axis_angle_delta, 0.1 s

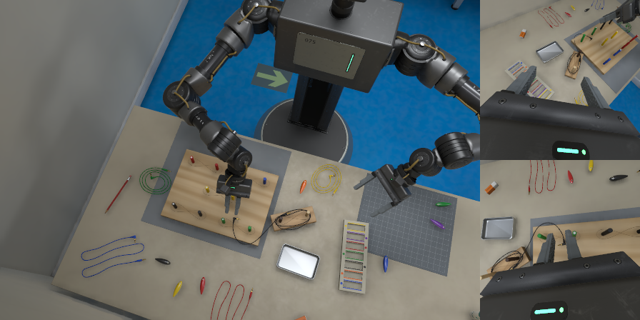R 664 -150 143, 63 10 -77, 16 -99 0, 21. L 524 251 258, 56 -53 -64, -72 -69 -6, 88. Camera 959 21 1480, -33 -14 -93, -33 94 -3

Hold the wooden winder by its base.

right position: 0.0 0.0 0.0; rotation: 0.99 0.16 0.01 0.1
left position: 0.7 -3.5 -3.8; rotation: -0.46 0.06 -0.89 4.5
